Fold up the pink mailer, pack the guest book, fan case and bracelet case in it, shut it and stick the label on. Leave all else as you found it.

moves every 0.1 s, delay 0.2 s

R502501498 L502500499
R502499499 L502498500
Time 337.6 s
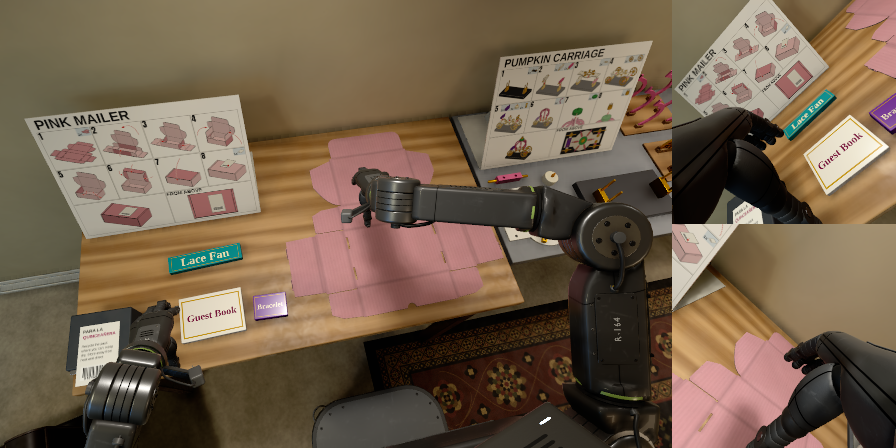C564 R527677349500600500480500598081t513490603i518589604m503590605r489590602l476588586e611624308 L442682282499600501520501402081t513510603i518411604m503410605r489410602l476412586e439667192

R502496500e480496499 L502495500e503499494
R502490500e480490499 L502489500e503493494
R502483499e480483499 L502482500e503486493
R502477499e480477499 L503476500e503481494
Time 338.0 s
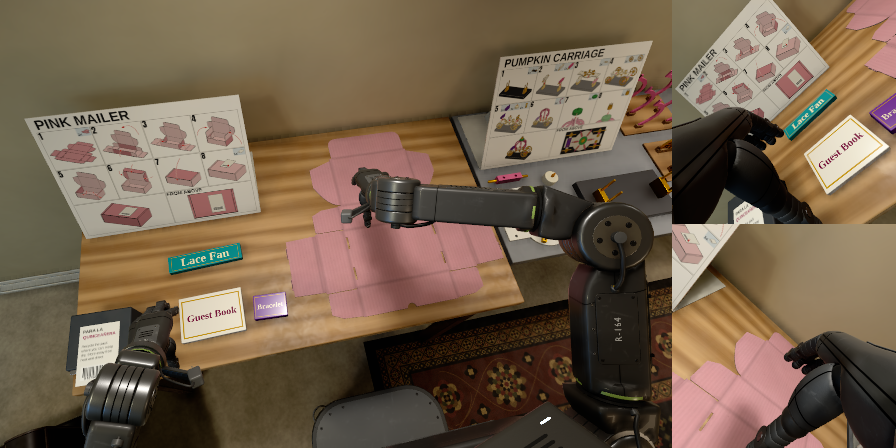C564 R527677349500600500480500598081t513490603i518589604m503590605r489590602l476588586e611623308 L442682282499600501520501402081t513510603i518411604m503410605r489410602l476412586e439667191

R502471499e480473499 L503470500e502476495
R502467499e480470498 L503466500e502474496
R502468499e480471499 L502467500e502474495
R502468499e480471499 L502468500e502475495
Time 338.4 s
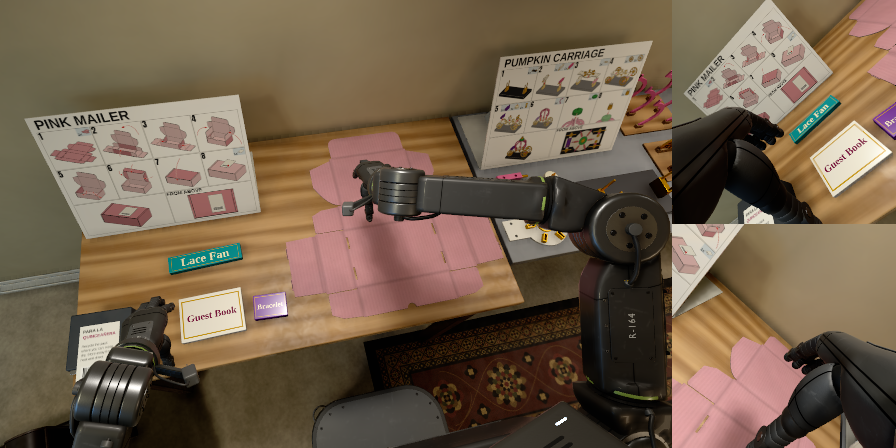C564 R527669349500600500480500598081t513490603i518589604m503590605r489590602l476588586e611617308 L442674282499600501520501402081t513510603i518411604m503410605r489410602l476412586e439660192

R502470500e480471499 L502470500e503475494
R503471500e479471499 L503470500e503475493
R503471500e479471499 L503470499e503475493
R503473499e479472499 L503471499e503475493
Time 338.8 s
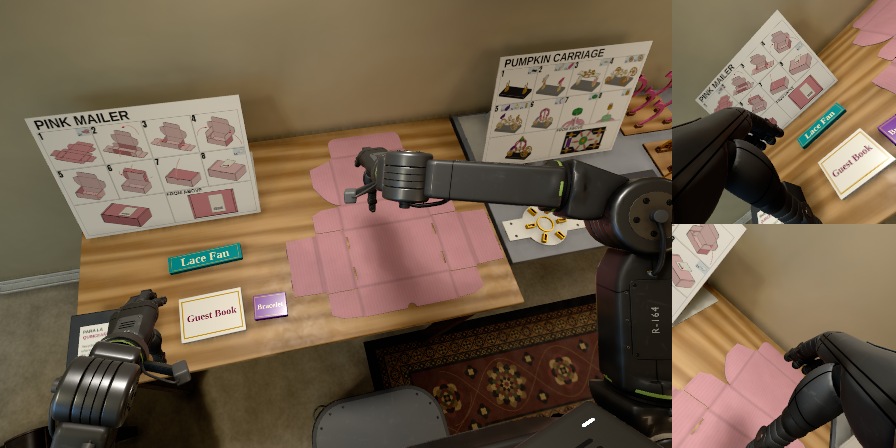C564 R527658349500600500480500598081t513490603i518589604m503590605r489590602l476588586e611607308 L442664282499600501520501402081t513510603i518411604m503410605r489410602l476412586e439651192

R502472499e479472499 L503471500e503476493
R502472499e478472499 L502471500e503475494
R502472499e478472499 L502472500e503476493
R502472499e478472499 L502472500e503476493
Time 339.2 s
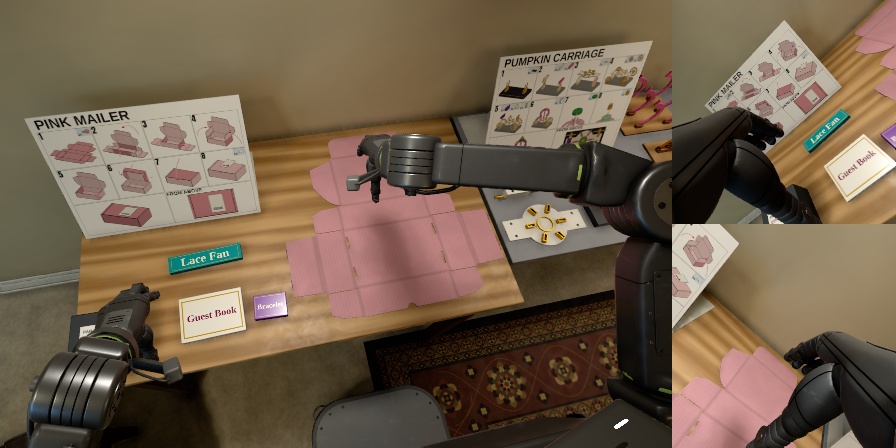C564 R527649349500600500480500598081t513490603i518589604m503590605r489590602l476588586e611598308 L442654281499600501520501402081t513510603i518411604m503410605r489410602l476412586e439642192

R502472499e478472499 L503471500e503476493
R503472500e478472499 L503471500e503475493
R503473500e478473499 L503471500e503476493
R503474500e478474499 L503473500e503477493
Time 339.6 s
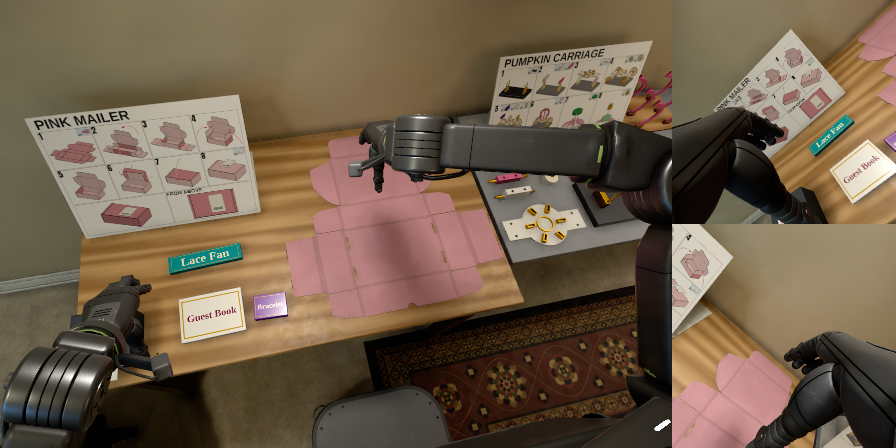C564 R527640349500600500480500598081t513490603i518589604m503590605r489590602l476588586e611589308 L442645282499600501520501402081t513510603i518411604m503410605r489410602l476412586e439633192

R502474499e477474499 L503473500e503478494
R502474499e477474499 L503474500e503478493
R502474499e477474500 L502473500e503478493
R503474499e477473500 L502473500e503476492
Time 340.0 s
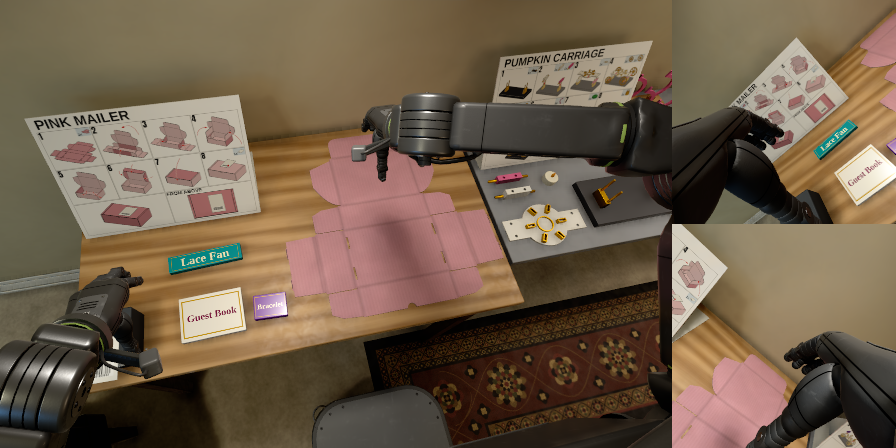C564 R527632349500600500480500598081t513490603i518589604m503590605r489590602l476588586e611580308 L442637282499600501520501402081t513510603i518411604m503410605r489410602l476412586e439624192

R503476499e477474500 L502475500e504476491
R503481499e477477500 L503480500e504479491
R503487500e476484500 L503486500e504487491
hold
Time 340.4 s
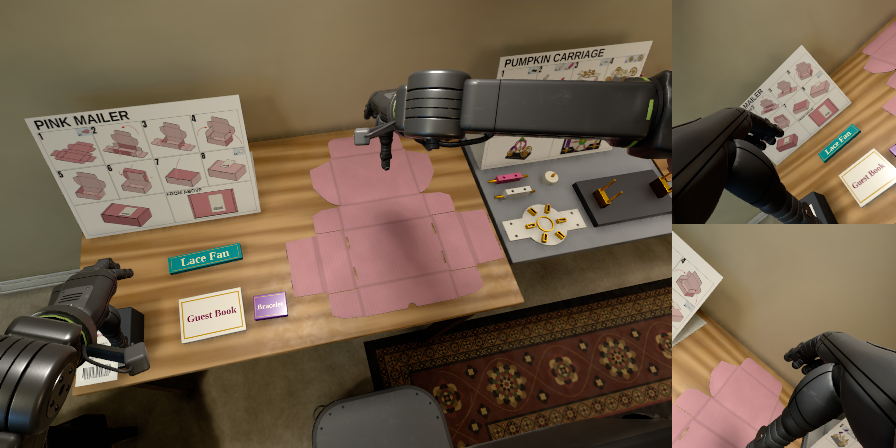C564 R527623349500600500480500598081t513490603i518589604m503590605r489590602l476588586e612571308 L442629282499600501520501402081t513510603i518411604m503410605r489410602l476412586e439615192

hold
hold
R502500499
hold
hold
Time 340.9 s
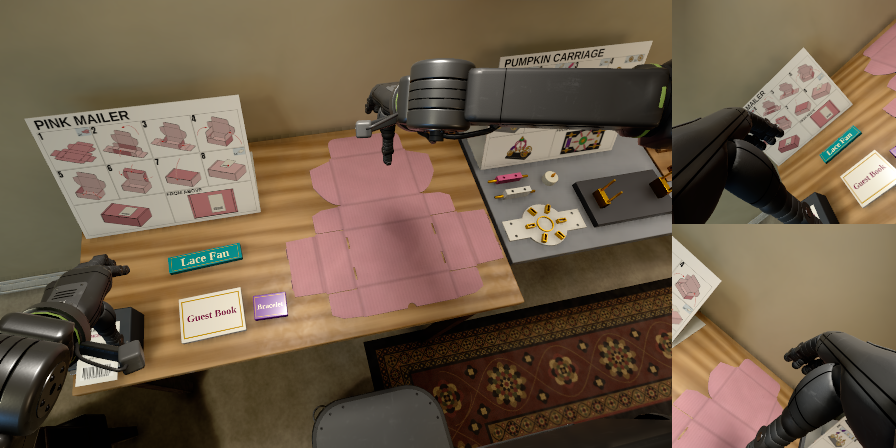C564 R527621349500600500480500598081t513490603i518589604m503590605r489590602l476588586e612567308 L442626282499600501520501402081t513510603i518411604m503410605r489410602l476412586e439611191

B502499500
B510493500
B523485500
B534477501
B539474501
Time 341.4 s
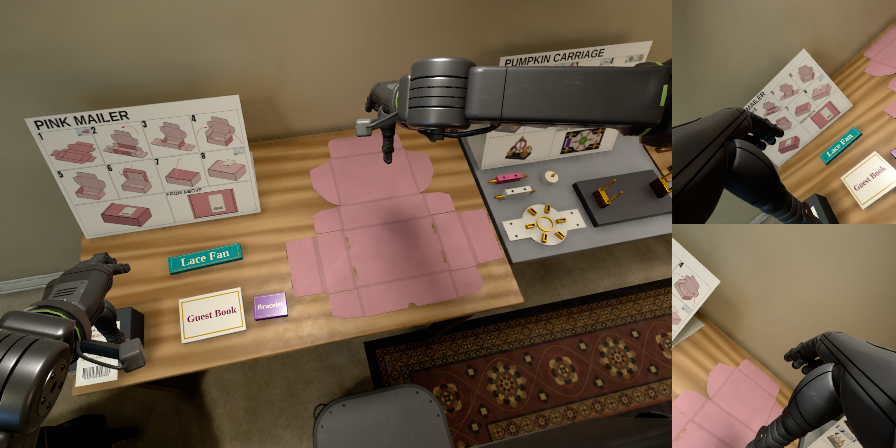C564 R527621349500600500480500598081t513490603i518589604m503590605r489590602l476588586e612567309 L442626282500600501520501402081t513510603i518411604m503410605r489410602l476412586e440610193

B535477500
B523485500
hold
hold
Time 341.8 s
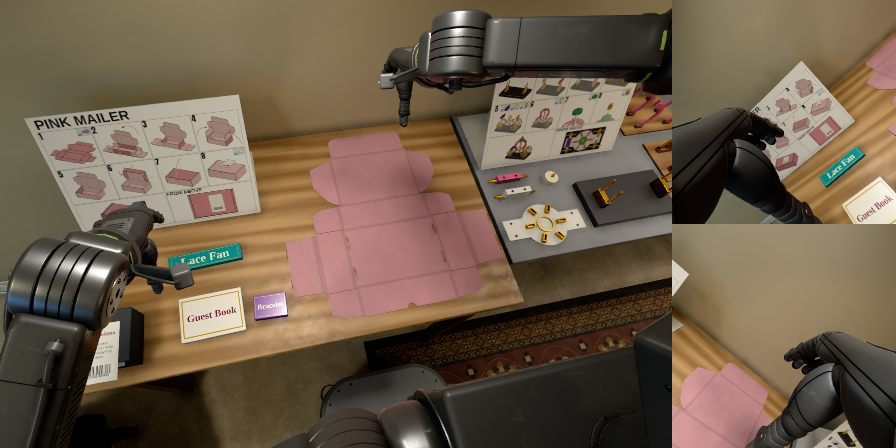C564 R535622368500600499480501598081t513490603i518589604m503590605r489590602l476588586e619567325 L450626300499600500520501402081t513510603i518411604m503410605r489410602l476412586e446610209

hold
hold
hold
hold
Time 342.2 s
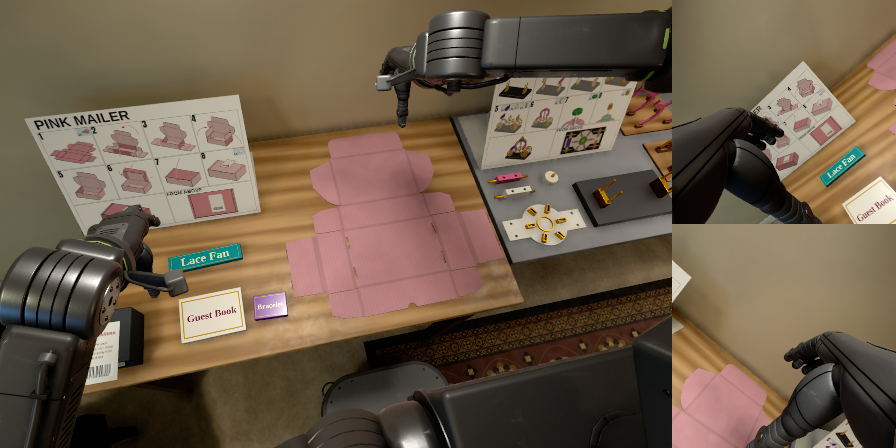C564 R534620366500600501480499598081t513490603i518589604m503590605r489590602l476588586e619566327 L449626299500600502521502402081t513510603i518411604m503410605r489410602l476412586e448611210

hold
hold
L501499495
hold
